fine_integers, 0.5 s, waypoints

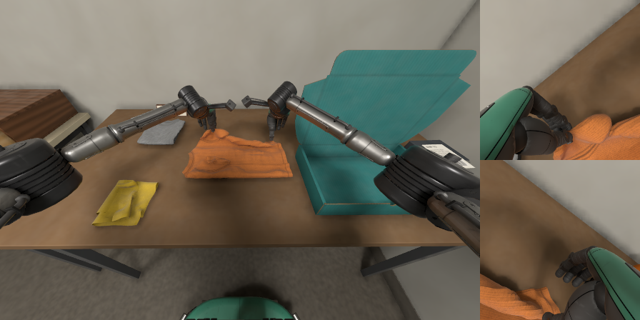R 700 -131 63, 0 -5 -100, 98 -18 0, 52, tips 15 13 125, 21 80 125, 4 80 125, -12 81 121, -27 82 109. L 715 112 77, 16 0 -99, -99 0 -16, 0, tips 18 -40 126, 23 -53 127, 9 -51 127, -13 -47 122, -28 -49 109. Base. Head 0 35. Camera 164 0 451, 70 0 -71, 0 -100 0
70011,-13052,6304,23877,19847,-566,5194,1458,1340,12478,2113,8029,12537,418,8040,12542,-1240,8065,12117,-2729,8235,10912,71506,11235,7654,-21319,21379,-1701,0,1815,-4043,12580,2341,-5322,12651,856,-5085,12724,-1258,-4678,12174,-2804,-4939,10912,0,0,0,-15,6185

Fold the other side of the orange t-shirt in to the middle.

70353,-13117,6377,23880,19840,-564,5178,1467,1351,12480,2109,8036,12534,420,8075,12507,-1236,8071,12113,-2706,8232,10898,74622,11231,5493,-21844,21933,-642,0,1858,-7543,10812,1937,-3338,11726,497,-3786,12014,-1257,-4747,12173,-2792,-5013,10911,-6,19,0,-18,6184
